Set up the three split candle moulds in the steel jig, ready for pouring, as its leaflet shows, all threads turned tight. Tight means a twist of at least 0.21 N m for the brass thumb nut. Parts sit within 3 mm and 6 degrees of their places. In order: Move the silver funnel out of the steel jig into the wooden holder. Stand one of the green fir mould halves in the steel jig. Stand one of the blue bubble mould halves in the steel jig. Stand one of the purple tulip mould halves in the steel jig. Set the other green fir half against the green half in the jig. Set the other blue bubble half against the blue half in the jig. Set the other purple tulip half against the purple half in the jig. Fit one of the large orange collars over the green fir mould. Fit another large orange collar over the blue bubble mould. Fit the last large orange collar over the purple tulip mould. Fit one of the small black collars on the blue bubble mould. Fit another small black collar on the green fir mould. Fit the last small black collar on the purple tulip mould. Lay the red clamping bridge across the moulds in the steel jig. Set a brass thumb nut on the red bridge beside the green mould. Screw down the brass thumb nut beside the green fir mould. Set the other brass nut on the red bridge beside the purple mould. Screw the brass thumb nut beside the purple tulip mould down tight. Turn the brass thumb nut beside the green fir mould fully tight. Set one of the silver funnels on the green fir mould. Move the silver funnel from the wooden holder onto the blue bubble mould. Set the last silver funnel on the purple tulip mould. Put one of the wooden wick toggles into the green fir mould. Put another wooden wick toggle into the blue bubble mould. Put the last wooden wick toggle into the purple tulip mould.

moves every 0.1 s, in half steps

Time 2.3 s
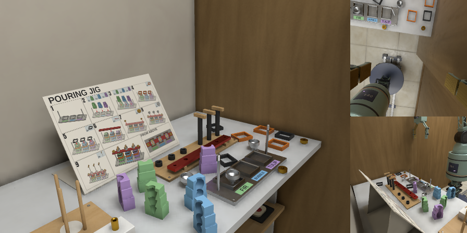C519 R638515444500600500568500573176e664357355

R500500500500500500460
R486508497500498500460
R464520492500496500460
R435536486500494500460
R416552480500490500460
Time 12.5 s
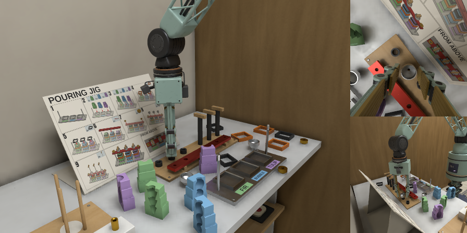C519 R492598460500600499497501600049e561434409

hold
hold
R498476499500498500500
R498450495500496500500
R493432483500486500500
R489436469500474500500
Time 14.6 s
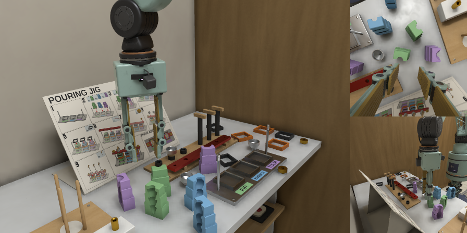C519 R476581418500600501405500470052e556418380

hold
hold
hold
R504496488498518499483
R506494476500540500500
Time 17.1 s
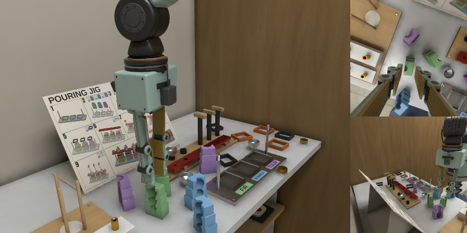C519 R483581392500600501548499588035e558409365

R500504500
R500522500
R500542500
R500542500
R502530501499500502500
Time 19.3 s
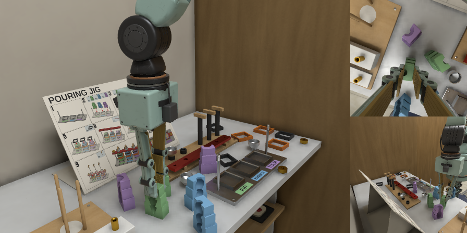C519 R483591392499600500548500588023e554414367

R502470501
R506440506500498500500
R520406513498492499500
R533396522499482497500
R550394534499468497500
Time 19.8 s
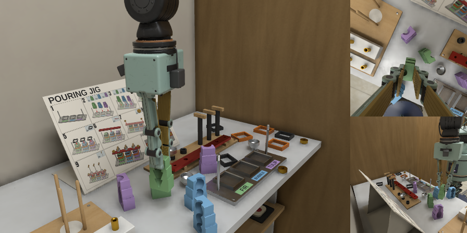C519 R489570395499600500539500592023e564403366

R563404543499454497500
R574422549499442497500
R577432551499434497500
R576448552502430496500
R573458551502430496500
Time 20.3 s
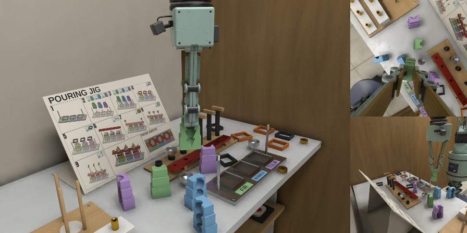C519 R508552408498600500483500598023e585387369

R574474549502430496500
R576488552502430496500
R573514551502440496500
R563540543502452496500
R550568534502466496500
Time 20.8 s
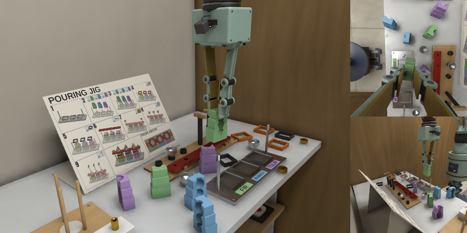C519 R526555420499600499434500575023e595383376

R539592525502476496500
R525606518501486498500
R516608509503492499500
R509586505
R504560502502498501500
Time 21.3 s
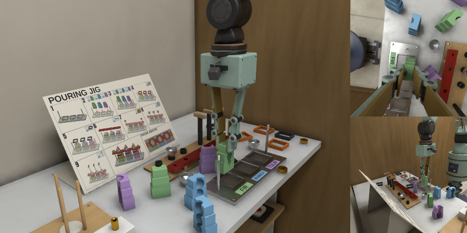C519 R531580424500600500427501568023e584395387

R502530501
hold
hold
hold
hold
R500502500
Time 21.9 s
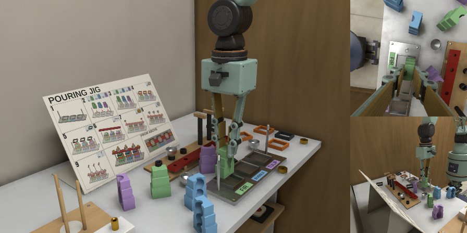C519 R531583424500600500427500568023e582398389

R498504499
R498508499
R500508500
R500508500
R500508500
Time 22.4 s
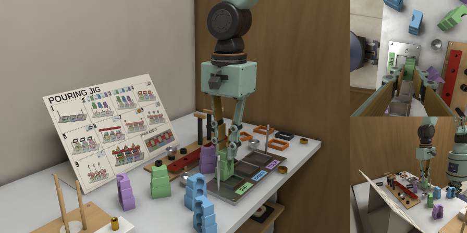C519 R531585424500600500427500568023e581399389

R500508500
R500508500
R501508498
R501510498
R500508500
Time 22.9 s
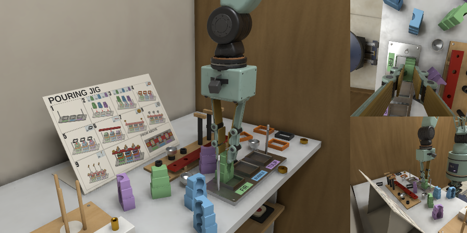C519 R531587424500600500427500568023e580400390

R500504500
hold
hold
R500502500500502500510
R500502500500502500509
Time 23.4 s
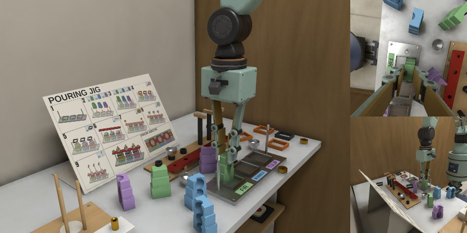C519 R531588424500600500427500568023e580401390

hold
hold
hold
hold
R500472500
R496444498500504500500
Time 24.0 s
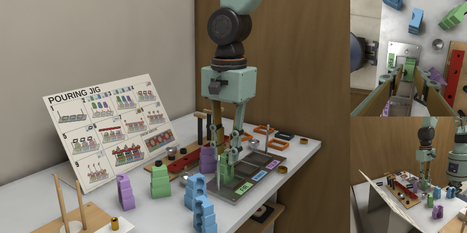C519 R531586424500600500427500569032e581400390

R490430490500514500500
R480436482500528500500
R473450474501546498500
R470466468499562497500
R465484468498572499500
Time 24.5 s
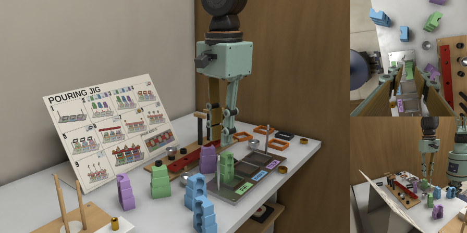C519 R527571419500600501448499585032e585391380

R469492470497574501519
R470496470499574502500
R472502471500574500500
R472504471500574500500
R470506472499574502500
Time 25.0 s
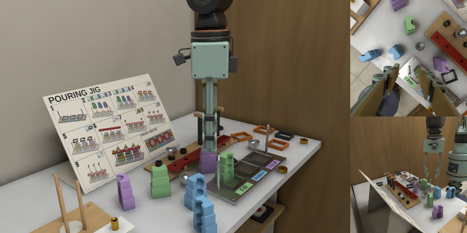C519 R518570411501600501521499598051e581392375

R469510470499574502500
R467516469499572502500
R467528469499564502500
R469538470499552502500
R480542478499534502500
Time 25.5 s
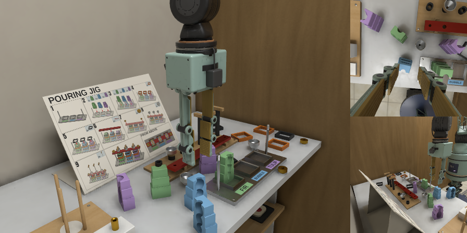C519 R509576402500600501574499567051e573397372

R491538488499516502500
R496522498
hold
hold
hold
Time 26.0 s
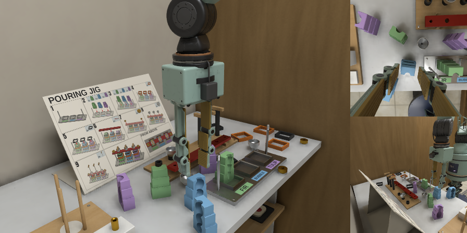C519 R508581401500600500579500562051e570400372

R498520499
R499538497
R500540500
R502524501
R500512500
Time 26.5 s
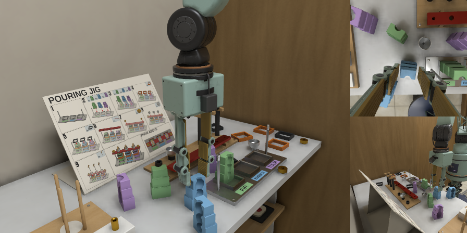C519 R508588401500600500579500562051e566404374

R498510499
hold
hold
R500500500500500500481
hold
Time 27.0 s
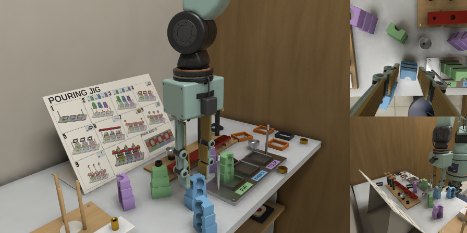C519 R508589401500600500579500562047e565405374

hold
hold
hold
hold
R502468501
R502434501500500500490
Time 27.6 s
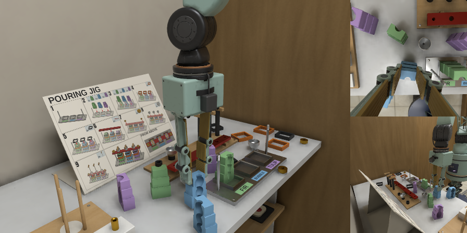C519 R508587401500600500579500562038e567404374

R506398506
R511384513
R522382523498498499500
R529392531498496499500
R538416543499496497500
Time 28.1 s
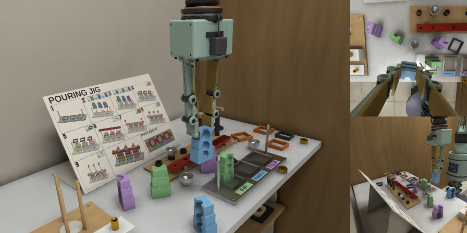C519 R513556406499600500578501563038e585387369

R549440556499494497500
R562472570499492497500
R573496580499490497500
R578522587501490498500
R579542586504490497500
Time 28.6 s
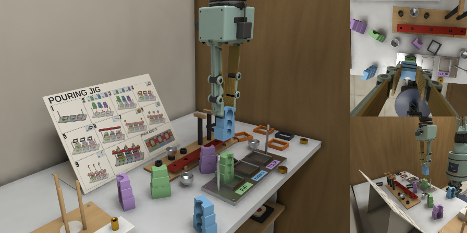C519 R531553426499600498572502569038e597383378

R573566580504492497500
R563582568504494497500
R549596553504496497500
R532598533504496497500
R516580517
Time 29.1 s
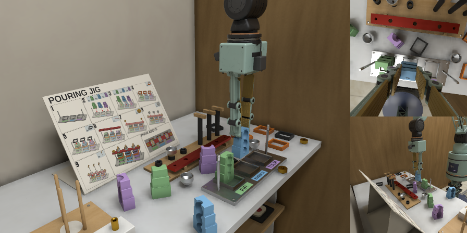C519 R545576441500600498568501573038e595393396

R506556506
R502528501
hold
hold
hold
hold
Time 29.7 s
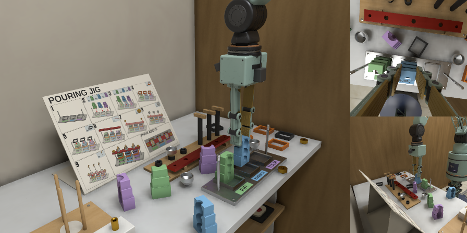C519 R545581441500600500568500573038e591397399

R501504498
R501508498
R498510499
R498508499
R500508500
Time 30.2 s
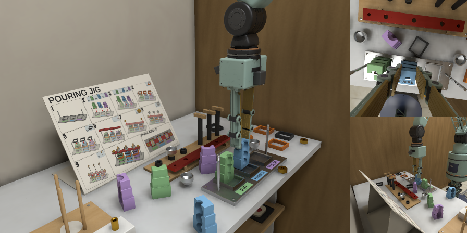C519 R545584441500600500568500573038e590398400

R500508500
R500508500
R500508500
R500508500
R500508500
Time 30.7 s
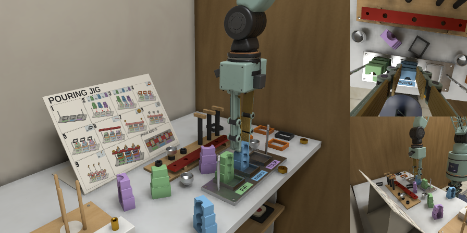C519 R545586441500600500568500573038e589400401

hold
hold
hold
R500502500500500500510
hold
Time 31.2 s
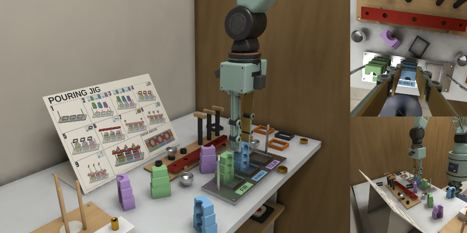C519 R545586441500600500568500573041e589400401

hold
hold
hold
hold
R500474500
R498448499500494500500
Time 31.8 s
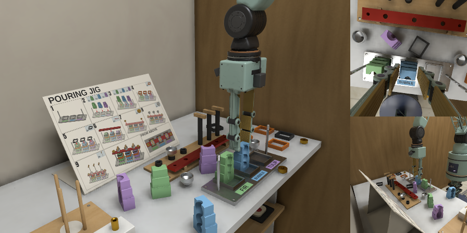C519 R545583441500600500568500573048e590399400

R491436500500482500500
R484446500500466500500
R478464499500448500500
R476476498500434500500
R473492499498426499500
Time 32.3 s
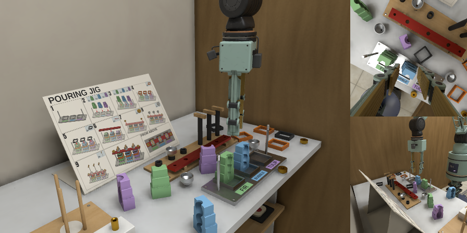C519 R540572441500600500530500595048e594393394

R476498498498424499500
R478504499500426500500
R479506500500426500503
R479508500500426500500
R480510499499426502500
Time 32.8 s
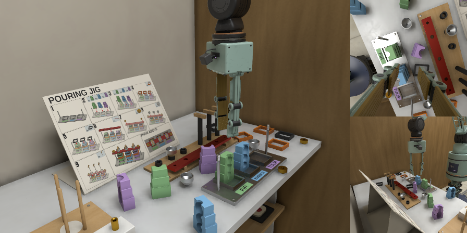C519 R534573441501600500461501592051e590395394

R480508499501426503500
R479510500501426503500
R478512499500426500500
R478512499500426500500
R479512498500426500500
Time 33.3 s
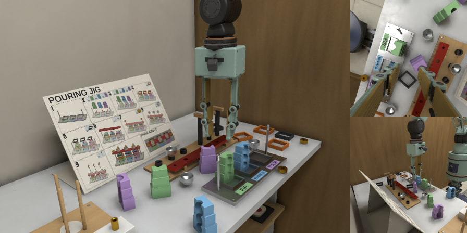C519 R528576440501600500411501545051e585399395

R478512499501426503500
R473516499499428502500
R473516499500434500500
R476516498500450500500
R482514499501466503500
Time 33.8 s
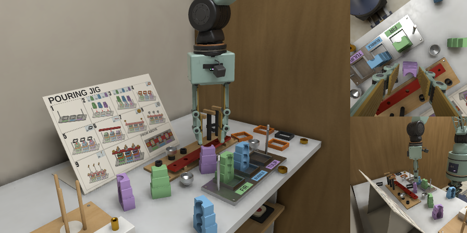C519 R522580440501600500401501489051e580403395

R491510500501484503500
hold
hold
hold
R500518500
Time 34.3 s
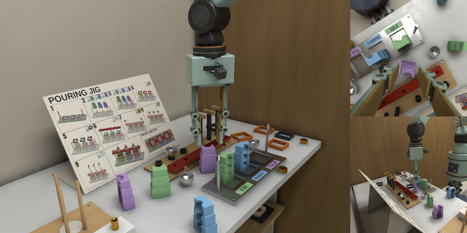C519 R521581440500600500401500485051e579404396

R500536500
R500538500
R502524501
R502512501
R500510500
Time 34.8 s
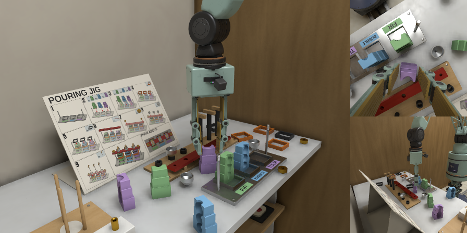C519 R521589440500600500401500485051e576408398

hold
hold
hold
R500500500500500500481
hold
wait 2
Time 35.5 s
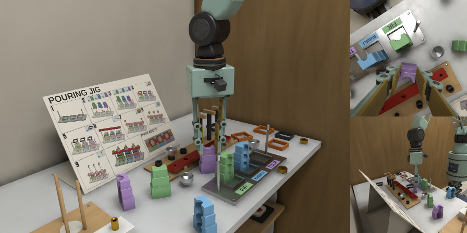C519 R521589440500600500401500485039e576409398

hold
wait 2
R499500502500500500490
hold
R500500500
hold
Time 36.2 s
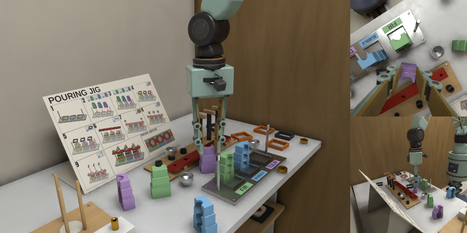C519 R521589440500600500401500485038e576409398

hold
hold
R504472502500504500500
R511442506500512500500
R527416512500532500500
